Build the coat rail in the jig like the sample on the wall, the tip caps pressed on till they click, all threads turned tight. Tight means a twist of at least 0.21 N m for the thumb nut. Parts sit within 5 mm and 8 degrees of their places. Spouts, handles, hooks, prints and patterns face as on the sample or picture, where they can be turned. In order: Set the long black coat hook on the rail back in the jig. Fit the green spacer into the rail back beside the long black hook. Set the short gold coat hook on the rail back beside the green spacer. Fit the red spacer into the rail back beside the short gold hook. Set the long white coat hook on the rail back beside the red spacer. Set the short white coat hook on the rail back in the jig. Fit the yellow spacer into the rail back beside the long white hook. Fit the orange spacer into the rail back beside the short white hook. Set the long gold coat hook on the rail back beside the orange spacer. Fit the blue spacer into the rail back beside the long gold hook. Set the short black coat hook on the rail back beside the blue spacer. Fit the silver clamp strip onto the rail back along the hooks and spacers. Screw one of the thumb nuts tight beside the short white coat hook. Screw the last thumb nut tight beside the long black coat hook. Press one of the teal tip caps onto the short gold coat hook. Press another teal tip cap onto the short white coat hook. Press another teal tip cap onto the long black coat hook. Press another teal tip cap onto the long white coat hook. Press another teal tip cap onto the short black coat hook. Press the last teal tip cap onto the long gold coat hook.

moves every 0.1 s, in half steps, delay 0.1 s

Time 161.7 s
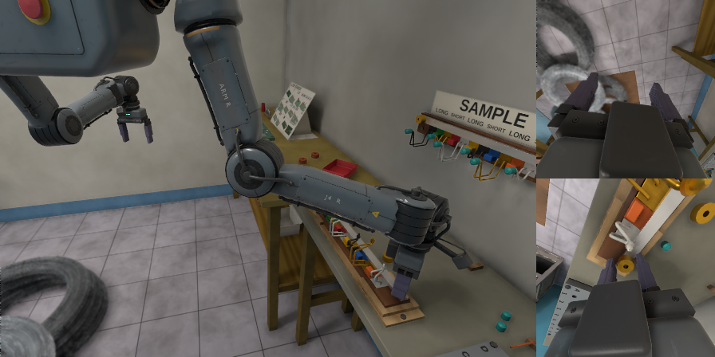C528 R579632366500600500553500585028e497557372 L371600523500600500599500485094e361557435

hold
hold
R500500500500506500500
R500500500500532500500
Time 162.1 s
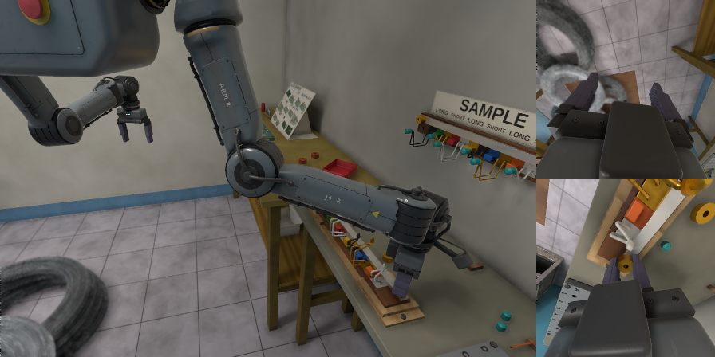C528 R579632366500600499555500584025e497557372 L371600523500600500599500485094e361557435

R500500500500562500500
R500500500500586500500
R500500500500604500500
R500500500500612500500
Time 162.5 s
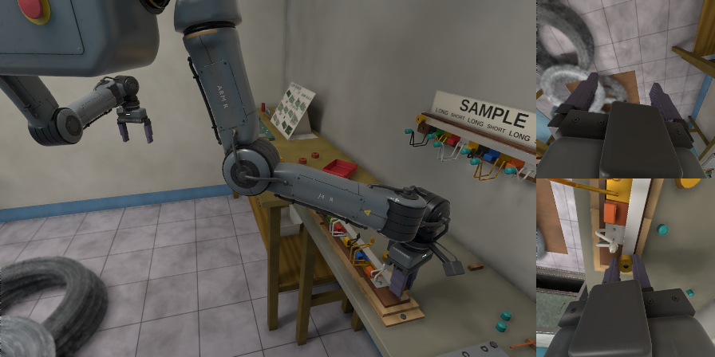C528 R579632366500600500593500537025e494559378 L371600523500600500599500485094e361557435

R500500500500612500500
R500500500501612498500
R500500500501614498500
R500500500500614500500
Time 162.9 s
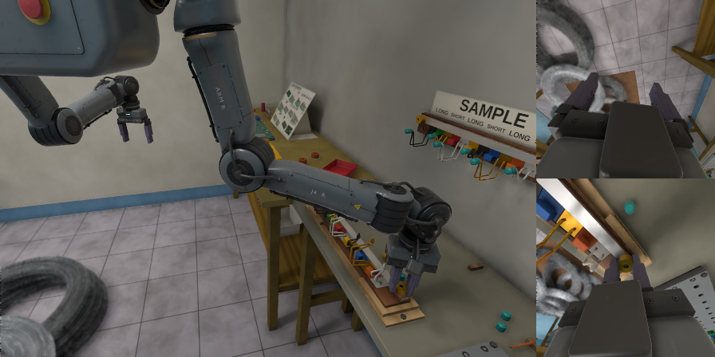C528 R579632366500600500589500454025e492560383 L371600523500600500599500485094e361558435

R500500500500612500500
R500500500500612500500
R500500500500614500500
R500500500500614500500
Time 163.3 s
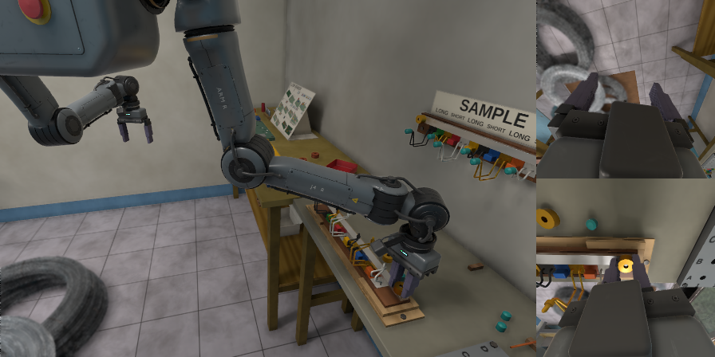C528 R579632366500600500523500403025e493560387 L371600523500600500599500485094e361558435

R500500500500612500500
R499500502498612499500
R499500502498612499500e526494525
R500500500500612500500
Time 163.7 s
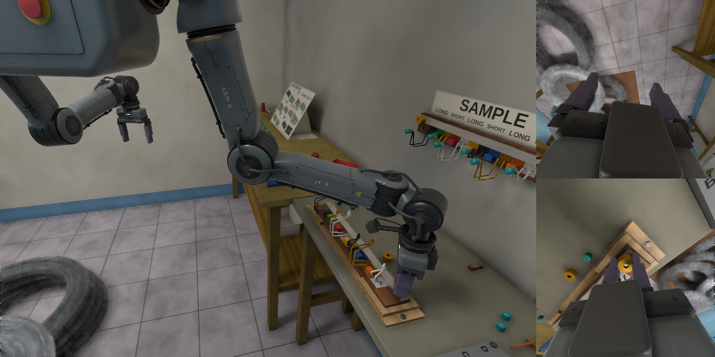C528 R579632366500600500441500419025e497559392 L371600523500600500599500485094e361558435

R500500500500612500500
R500500500500612500500
R500500500500612500500
R500500500500612500500
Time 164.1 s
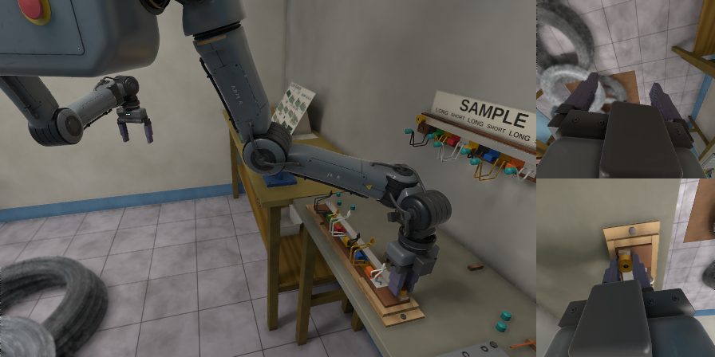C528 R579632366500600500400500491025e505556398 L371600523500600500599500485094e361558435

R502500501500612500500
R502500501500612500500
R500500500500612500500
R500500500500612500500
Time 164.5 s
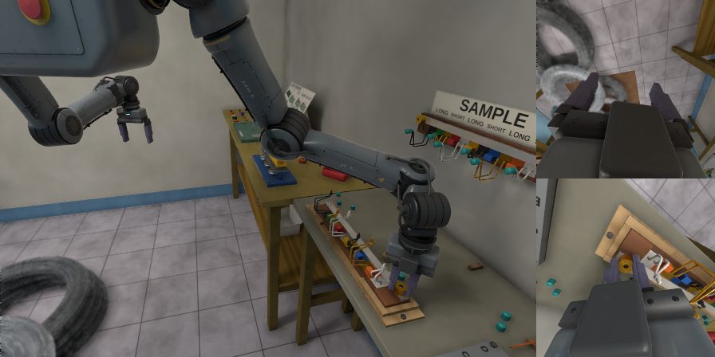C528 R579632366500600500429500570025e515550407 L371600523500600500599500485094e361558435

R500500500500610500500
R500500500500610500500
R500500500500612500500
R500500500500612500500
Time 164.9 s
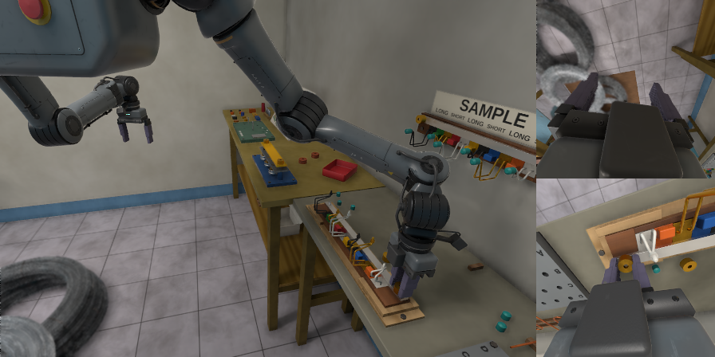C528 R579632366500600500506500600025e524542413 L371600523500600500599500485094e361558435

R500500500500612500500
R500500500500612500500e530468511
R500500500500610500500e517480505
R500500500500596500500e511488504
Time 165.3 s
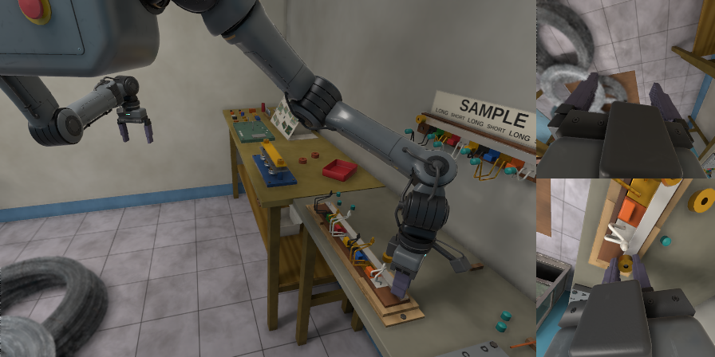C528 R579632366500600500578500563027e530536415 L371600523500600500599500485094e361557435

R500500500500578500500e506496502
R500500500500546500500
hold
hold
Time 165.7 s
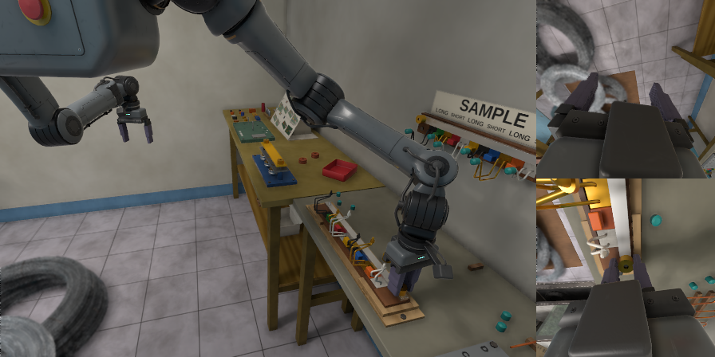C528 R579632366500600500595500530027e531535416 L371600523500600500599500485094e361558435

hold
hold
hold
R500500500500500500511
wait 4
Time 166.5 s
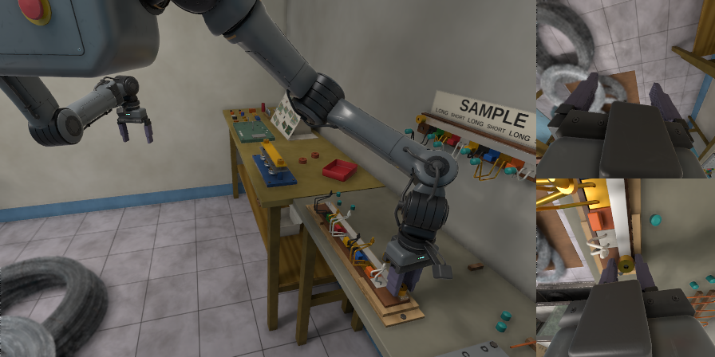C528 R579632366500600500595500530038e531535416 L371600523500600500599500485094e361558435

hold
R500500500500494500500
R500500500500484500500
R500500500500464500500
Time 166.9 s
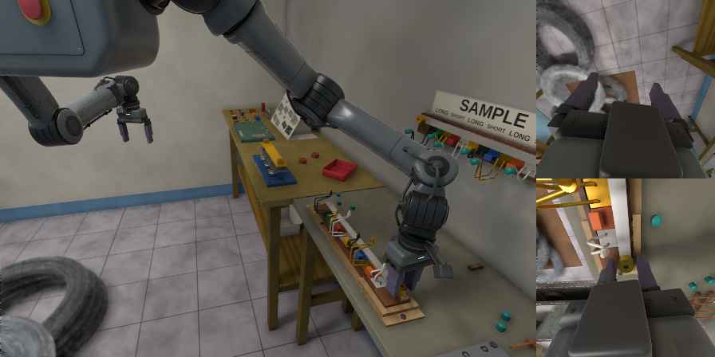C528 R579632366500600500593500536038e531535416 L371600523500600500599500485094e361558435

R501498498500440500500
R501498498500418500500e470530489
R500498500500400500500
R498498499500390500500
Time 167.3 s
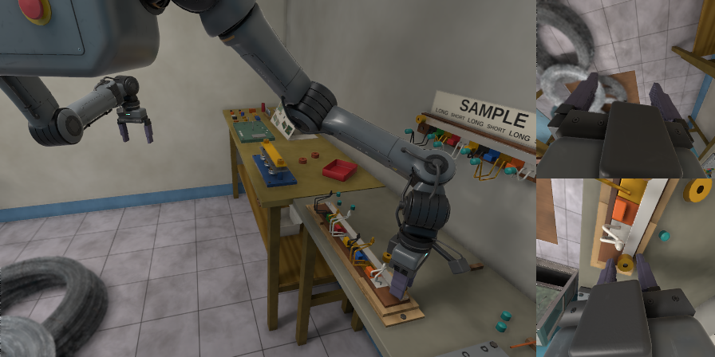C528 R579632366500600500557500582038e525541413 L371600523500600500599500485094e361558435

R500496500500386500500
R500496500500386500500e458536472
R500498500500386500500
R498498499502386501500
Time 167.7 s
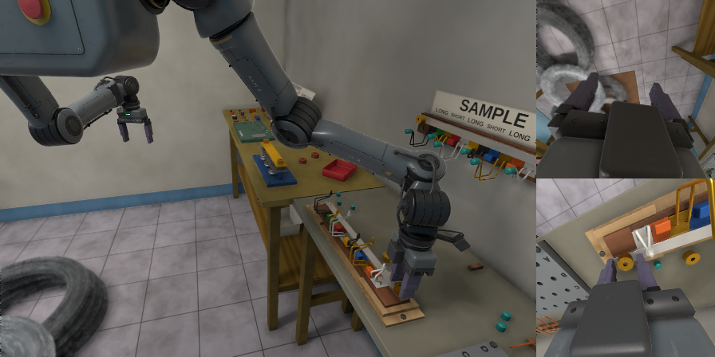C528 R579631366500600499474501596038e516549408 L371600523500600500599500485094e361557435

R500496500502386501500
R503496499501386498500e452532458
R500498500501386498500
R498498499500386500500
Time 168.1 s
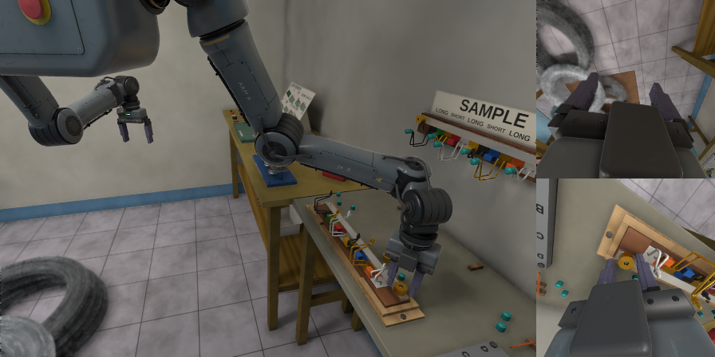C528 R579630366500600500409500541038e506556399 L371600523500600500599500485094e361558435

R500496500500386500500
R502496501502386501500
R500496500502388501500
R500496500500388500500
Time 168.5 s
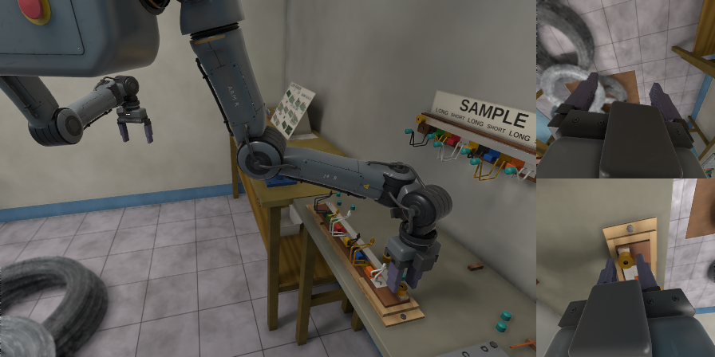C528 R579630366499600500410499456038e498559392 L371600523500600500599500485094e361558435

R500498500501388498500
R502498501503388499500
R500496500502390501500
R501496498500400500500
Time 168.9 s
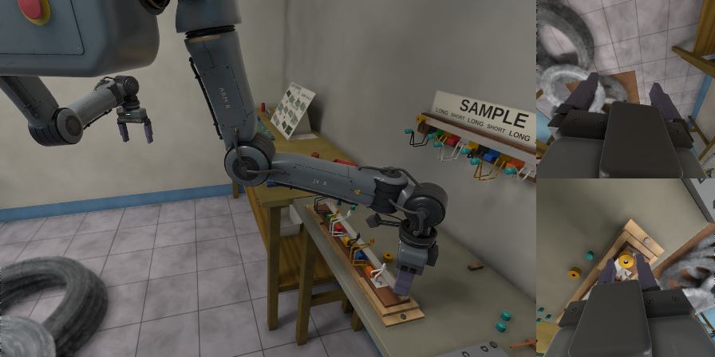C528 R579629366500600500475500403038e493560388 L371600523500600500599500485094e361558435

R500498500500416500500
R500498500500436500500
R502498501501456498500
R506496508503472499500
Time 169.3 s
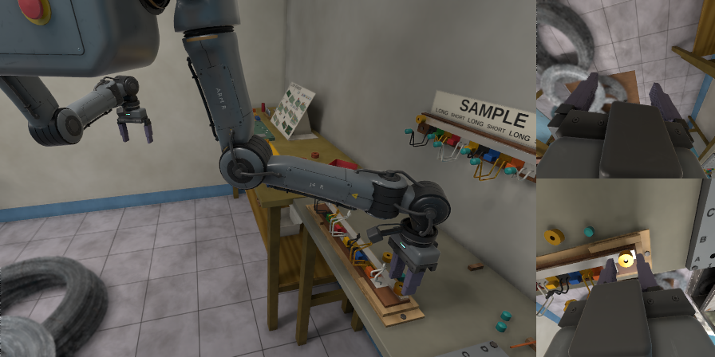C528 R579628366500600499526499403038e491561386 L371600523500600500599500485094e361558435

R511490524503484499500
R521486548503486499500
R526490577503478499500
R525500596500468500500
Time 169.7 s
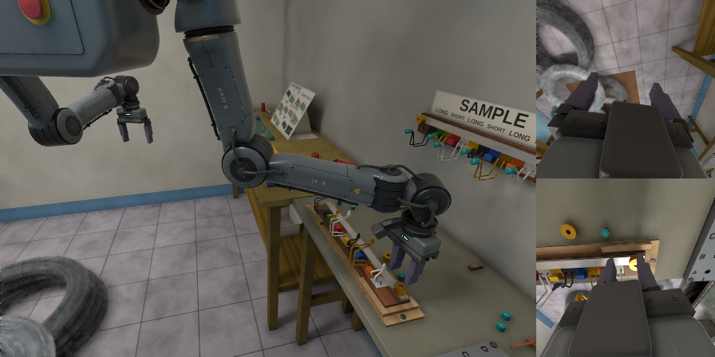C528 R583626377501600501540501408038e493560389 L371600523500600500599500485094e361558435

R517510606498458499500
R512518596498458499500
R507530578499464502500
R505532552499476502500
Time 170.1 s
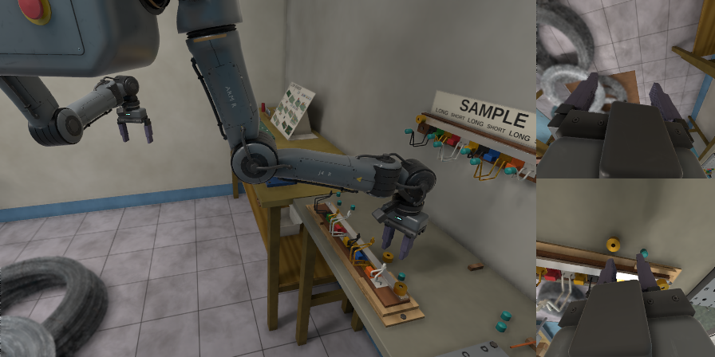C528 R586630397500600500566500425038e497559391 L371600523500600500599500485094e361558435

R502528526500488500500
R500520508
hold
hold
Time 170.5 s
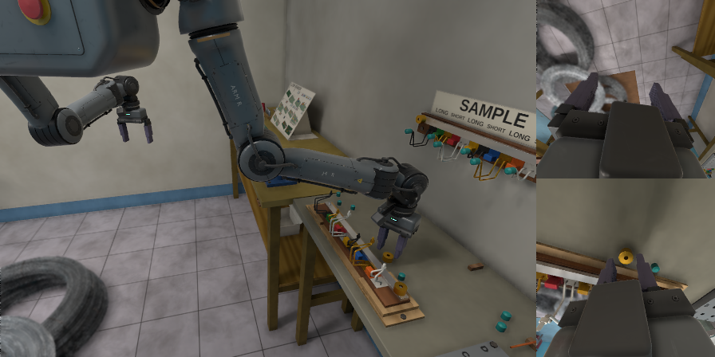C528 R586635401500600500570500428038e499559392 L371600523500600500599500485094e361558435

R500500500
hold
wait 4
R502514501
R502526501
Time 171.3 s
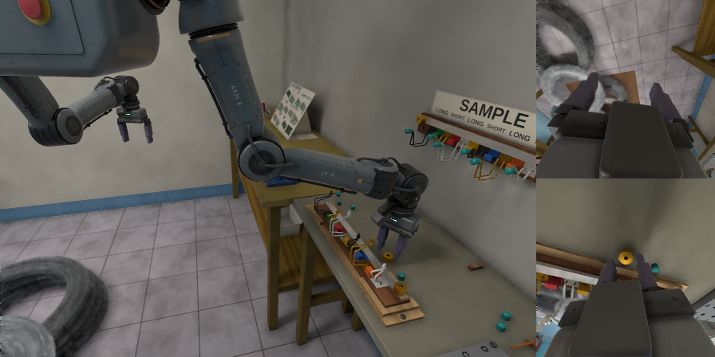C528 R586636401500600500570500428038e499559392 L371600523500600500599500485094e361558435

R500528500
R500524500500500500462
R500514500
R500504500
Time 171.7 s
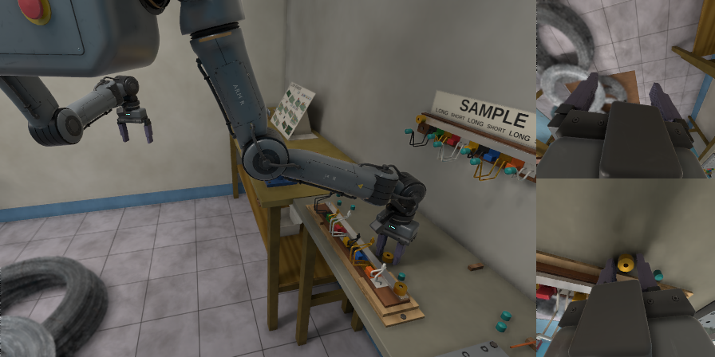C528 R586641401500600500569500428038e501558392 L371600523500600500599500485094e361558435

hold
hold
hold
R500498500
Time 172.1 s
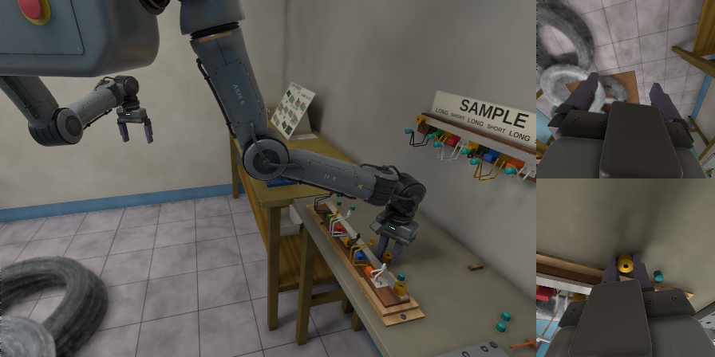C528 R586641401500600500570500428027e501558392 L371600523500600500599500485094e361558435

R500492500
R501486504501498498500
R501482517501490496500
R498478533501478496500
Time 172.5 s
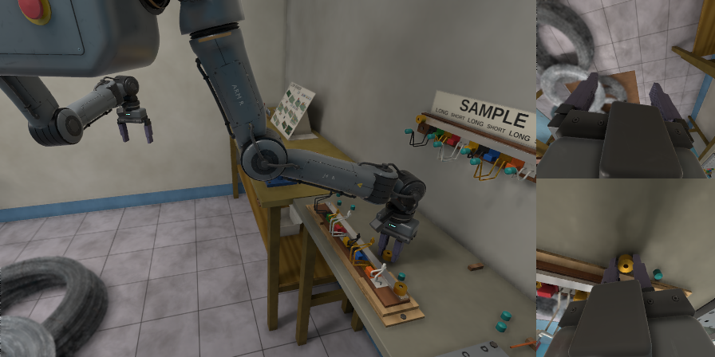C528 R586638402501600500572499430027e499559392 L371600523500600500599500485094e361558435

R500472554502464494500
R500466573503452490500
R499460585504444489500
R497460591502442488500
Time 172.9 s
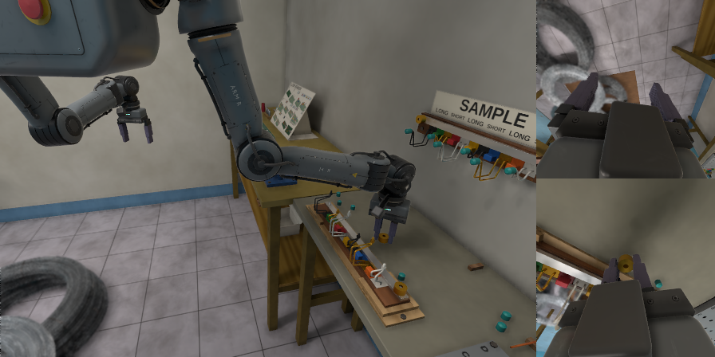C528 R586631417507600503591495459027e496559393 L371600523500600500599500485094e361558435

R498460594502440488500
R499460592500440485500
R497460589498438485500
R492462586496436486500
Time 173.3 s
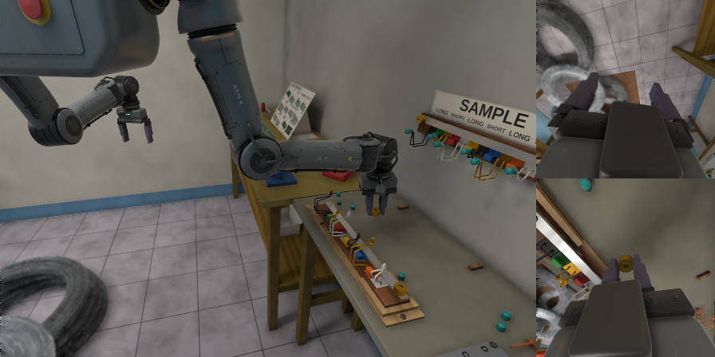C528 R585622438515599507599484504027e496559394 L371600523500600500599500485094e361558435

R487464582493432487500
R481468576490426491500
R474474565488422492500
R466478554485420493500
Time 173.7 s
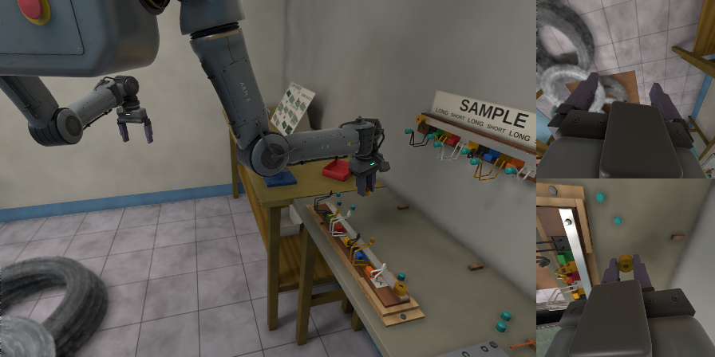C528 R581615454518598510579479558027e500558396 L371600523500600500599500485094e361558435

R455486538484418499500
R447492521482416503500
R441502507481416507500
R440510498482416509500
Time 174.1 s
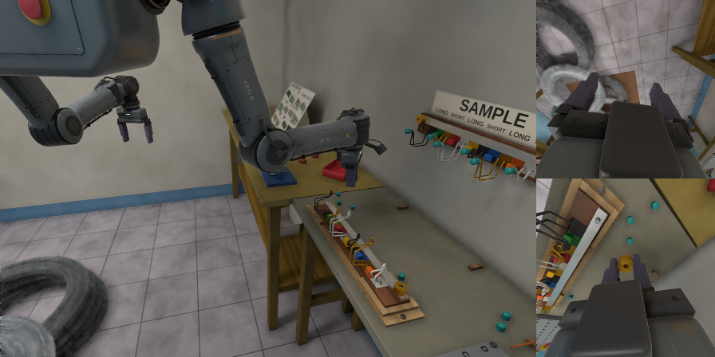C528 R570613460512599506528490596027e500558400 L371600523500600500599500485094e361558435

R439524494486420512500e480502525
R444536493488428513500e487502515
R456550495491444510500e506498494
R472554496496462507500
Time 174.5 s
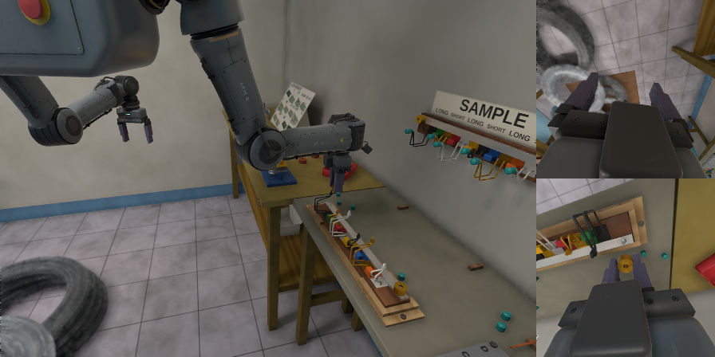C528 R558621459502600501474500597027e499558402 L371600523500600500599500485094e361558435

R487544496499482504500
R494530498499494502500
R500516500
hold
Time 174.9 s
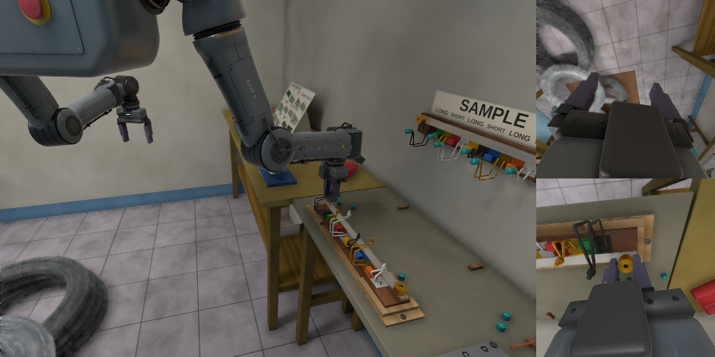C528 R556628458500600500466500594027e503557398 L371600523500600500599500485094e361558435

hold
R500498500
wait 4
R499506502
R499514502
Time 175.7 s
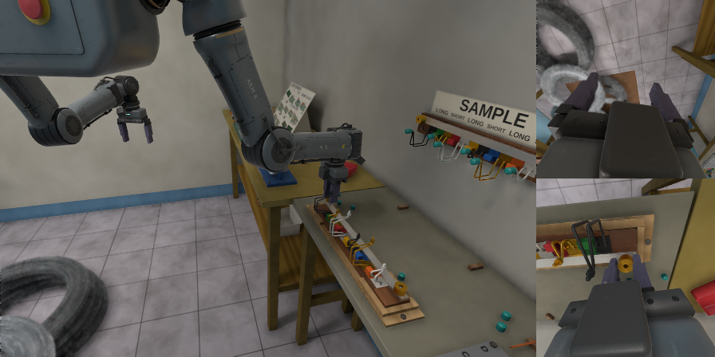C528 R556629459500600500466500594027e503557398 L371600523500600500599500485094e361558435

R500516500
R498514499500504500500
R500508500501532498500
R499502502500564500500
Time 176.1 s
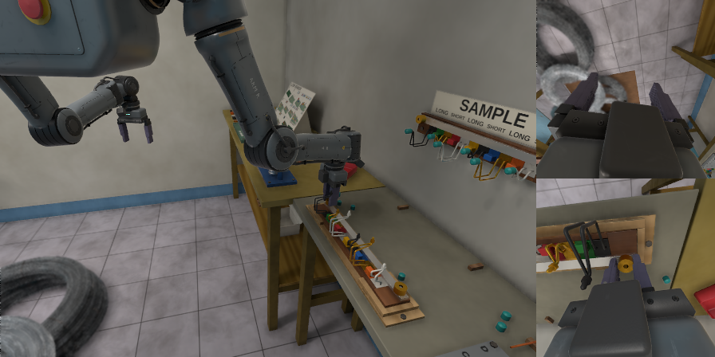C528 R556631458501600500476500597027e503557396 L371600523500600500599500485094e361558435

R499502502502590501500
R499502502502608501500
R497502501500614500500
R497502501502616501500
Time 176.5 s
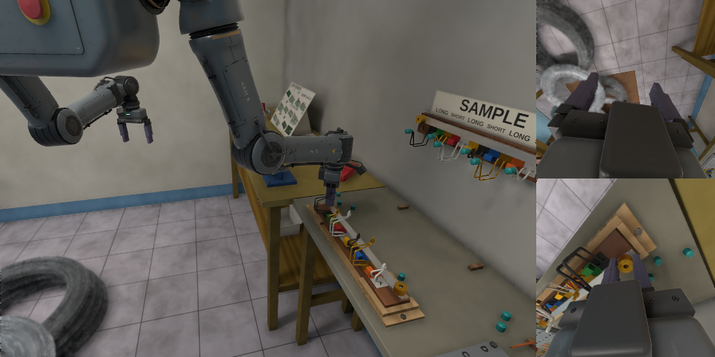C528 R556631458501600500549500587027e495559398 L371600523500600500599500485094e361558435

R497502501502616501500
R497502501502616501500
R497502501502618501500
R497502501502618501500
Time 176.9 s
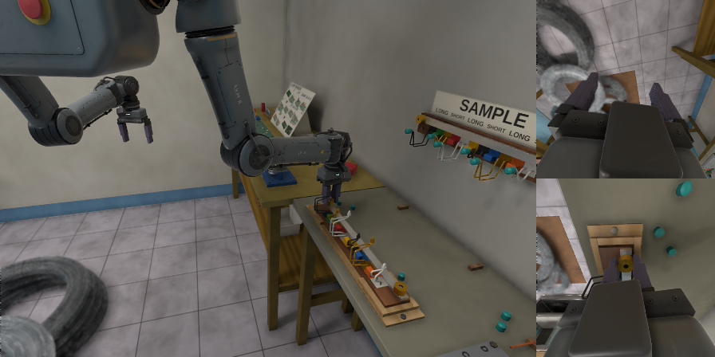C528 R556631458500600500598500517027e489560400 L371600523500600500599500485094e361558435

R497502501502616501500
R497502501500616500500
R497502501499616502500
R497502501502616501500
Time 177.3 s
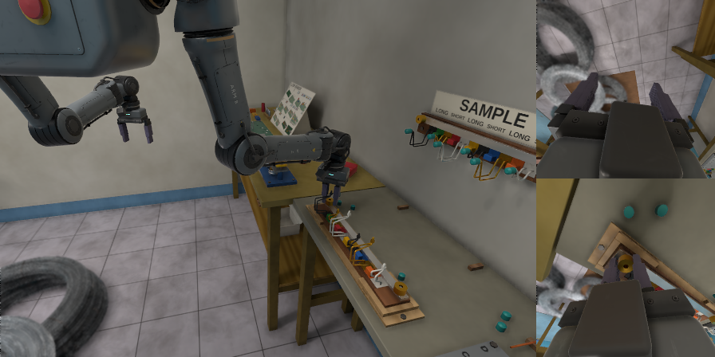C528 R556631458500600499576500436027e487560403 L371600523500600500599500485094e361558435

R497502501502616501500
R497502501502618501500
R497502501502616501500e498492541
R497502501502616501500
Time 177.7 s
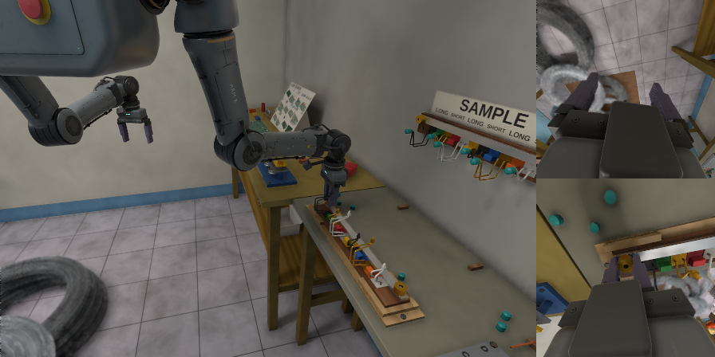C528 R556631458500600500499500400027e486560409 L371600523500600500599500485094e361558435

R497502501502616501500
R497502501502616501500
R499502502502618501500
R499502502502618501500
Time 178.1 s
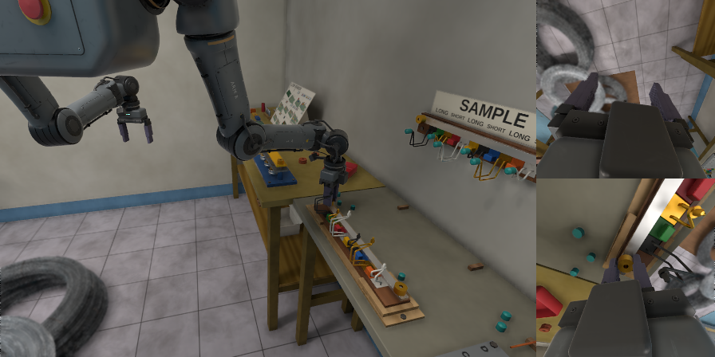C528 R556631458500600500422500437027e486556419 L371600523500600500599500485094e361558435

R499502502502616501500
R499502502500616500500
R499502502500616500500
R499502502500616500500e493472548
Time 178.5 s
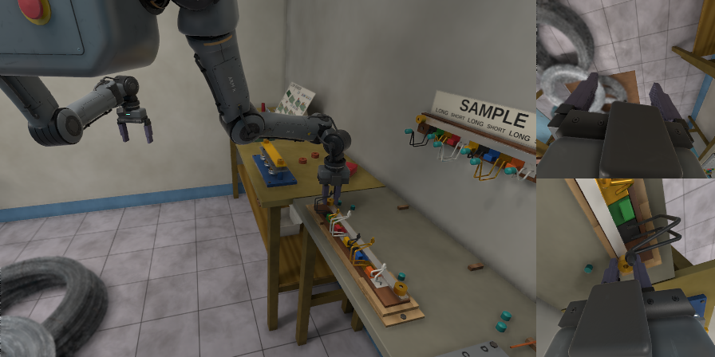C528 R556632458500600500402500519027e486550433 L371600523500600500599500485094e361558435

R497502501500616500500
R497502501501614498500
R497502501500600500500
R497502501500578500500
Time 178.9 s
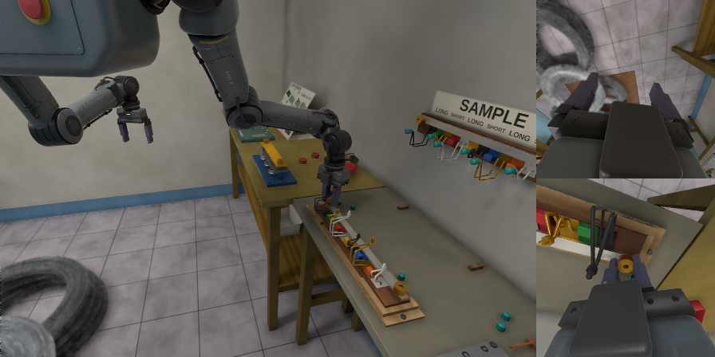C528 R556632458500600500448500585027e485544442 L371600523500600500599500485094e361558435

R497502501500546500500
hold
hold
hold
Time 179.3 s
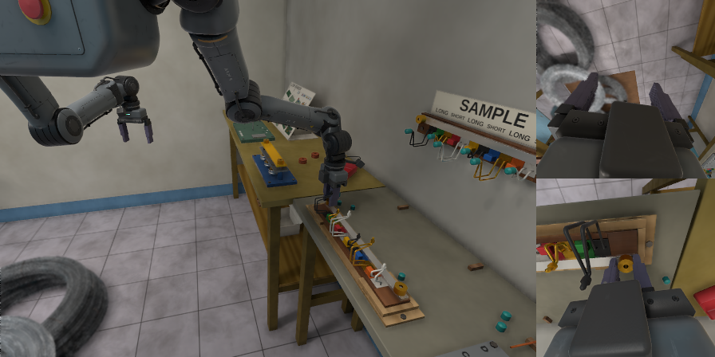C528 R556632458500600500466500594027e486542444 L371600523500600500599500485094e361558435

hold
hold
R497504501500500500510
hold
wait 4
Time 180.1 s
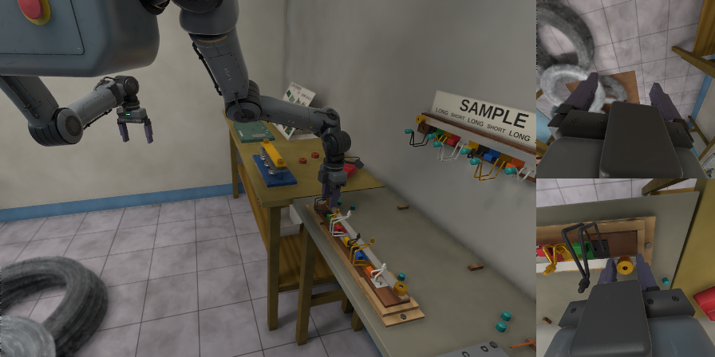C528 R556632459500600500466500594037e485542444 L371600523500600500599500485094e361558435

R503498499500482500500
R502498501500452500500
R501500498500424500500e497524470
R501500498500402500500
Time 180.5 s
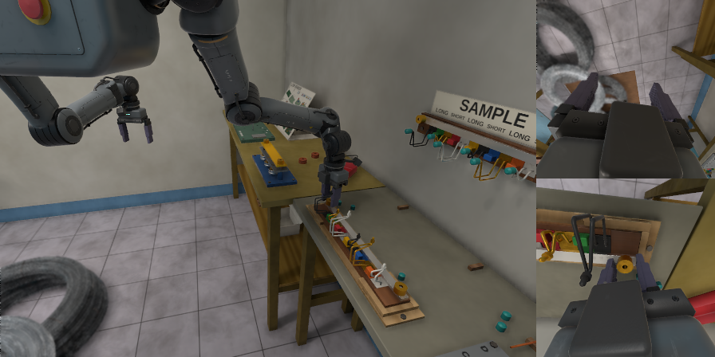C528 R556632459500600500437500578037e485545440 L371600523500600500599500485094e361558435

R501500498500390500500
R500498500502386501500
R500500500502384501500e502532446
R500500500500384500500
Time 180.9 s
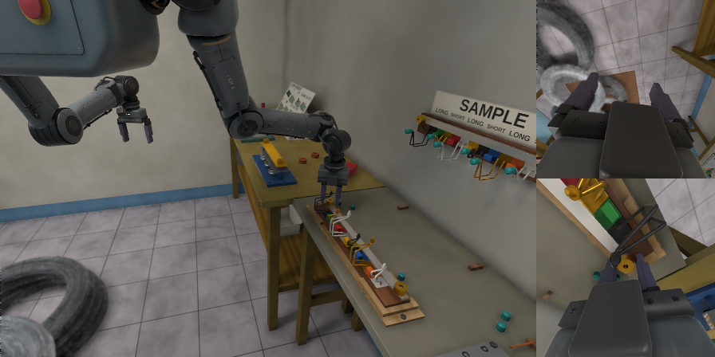C528 R556632459500600500400500503037e485551430 L371600523500600500599500485094e361558435

R500500500500386500500
R499500502502386501500
R500500500500386500500
R501500498500386500500
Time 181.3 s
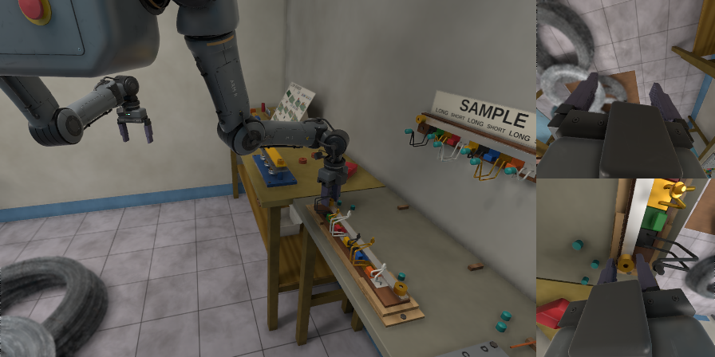C528 R556632459500600499435500424037e486557418 L371600523500600500599500485094e361558435

R500500500502386501500
R500500500502386501500
R502500501500388500500
R502500501500388500500
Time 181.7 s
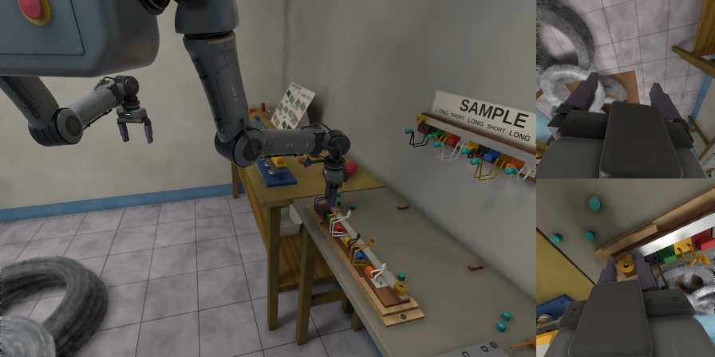C528 R556632458500600499517499401037e486560408 L371600523500600500599500485094e361558435

R502500501502386501500
R500500500502386501500
R498500499500386500500
R500500500500386500500
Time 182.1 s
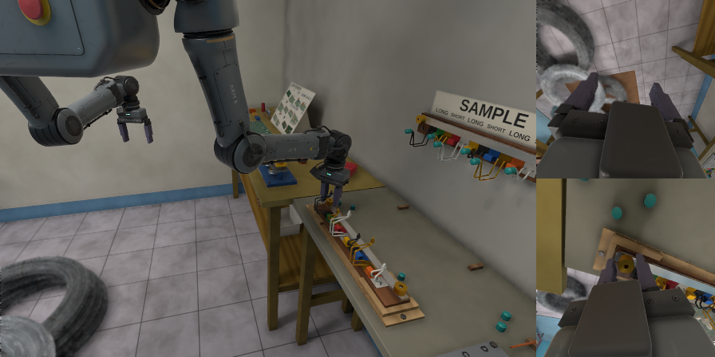C528 R556632458500600500587500450037e487561403 L371600523500600500599500485094e361558435

R502500501502386501500
R502500501502386501500
R499500502500386500500
R499500502500388500500
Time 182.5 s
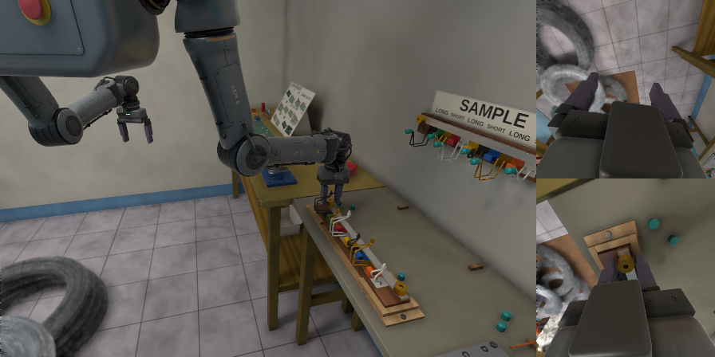C528 R556632458500600500594500535037e490560400 L371600523500600500599500485094e361558435

R500500500500386500500
R501500498499386502500
R498500499499386502500
R499500502502386501500
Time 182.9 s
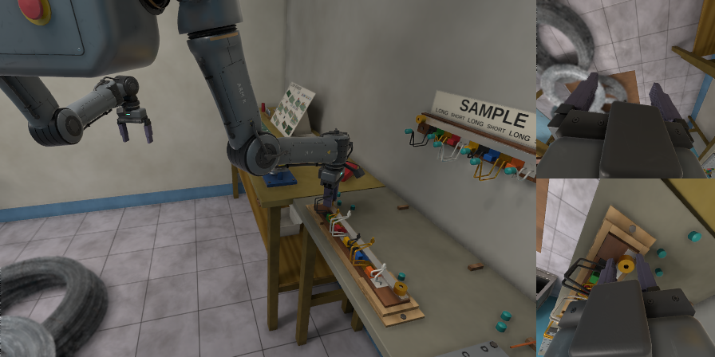C528 R556632458500600499533501594037e496559398 L371600523500600500599500485094e361558435

R500500500502396501500
R501500498500412500500
R500500500499440502463
R500500500499474502500
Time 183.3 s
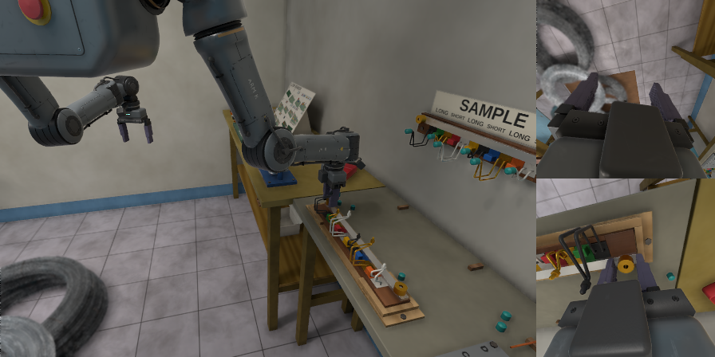C528 R556632458500600500468500595037e504557396 L371600523500600500599500485094e361558435

hold
hold
hold
hold
R500500500500518500500
